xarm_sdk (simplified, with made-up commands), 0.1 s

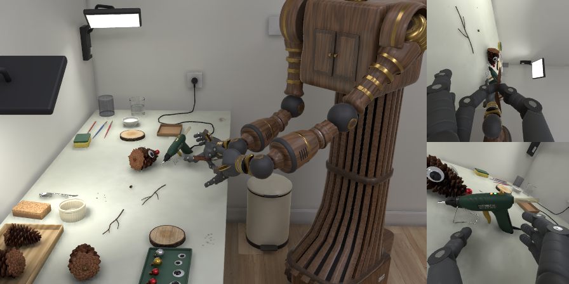R 461 -438 52, 15 -95 -27, -85 -27 46, 89, tips 0 -58 145, 23 51 147, 0 49 147, -23 48 147. L 640 -134 162, 4 -98 -22, -11 -22 97, 0, tips 0 8 145, 23 -86 142, 0 -6 146, -23 -86 142. Camera 1637 986 860, -62 -68 -39, -74 67 0
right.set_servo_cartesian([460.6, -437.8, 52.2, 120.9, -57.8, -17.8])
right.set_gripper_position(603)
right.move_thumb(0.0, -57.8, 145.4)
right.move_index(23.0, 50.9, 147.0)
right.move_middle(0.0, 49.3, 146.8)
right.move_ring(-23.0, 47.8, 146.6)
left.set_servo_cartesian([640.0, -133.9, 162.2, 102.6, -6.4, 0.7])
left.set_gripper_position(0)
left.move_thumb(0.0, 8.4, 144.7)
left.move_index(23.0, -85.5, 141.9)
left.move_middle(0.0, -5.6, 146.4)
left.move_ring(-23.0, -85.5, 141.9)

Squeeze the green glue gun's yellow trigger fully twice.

right.set_servo_cartesian([462.0, -444.4, 50.7, 120.8, -57.8, -17.8])
right.set_gripper_position(532)
right.move_thumb(0.0, -49.4, 145.4)
right.move_index(23.0, 47.0, 147.0)
right.move_middle(0.0, 45.7, 146.8)
right.move_ring(-23.0, 45.3, 146.6)
left.set_servo_cartesian([640.0, -134.0, 162.2, 102.6, -6.4, 0.7])
left.move_thumb(0.0, 3.2, 142.9)
left.move_index(23.0, -85.4, 142.0)
left.move_middle(0.0, 1.4, 143.4)
left.move_ring(-23.0, -85.4, 142.0)
